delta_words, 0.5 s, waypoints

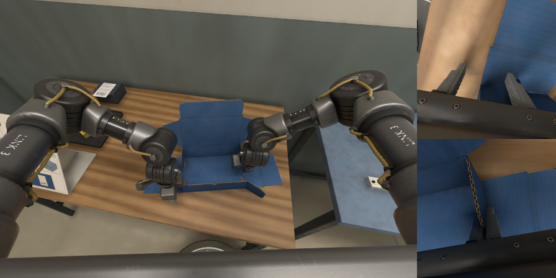R 140 677 369, -3 94 35, 100 0 9, 3. L -134 668 251, -1 100 6, -7 -6 100, 71. Base. Head -2 53. Camera 695, 0 80 60, 100 0 0

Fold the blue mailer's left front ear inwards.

R left 1 down 8 away 1 tipnear 1 open 1 L right 58 up 2 away 13 tipnear 3 open 1 B500500500
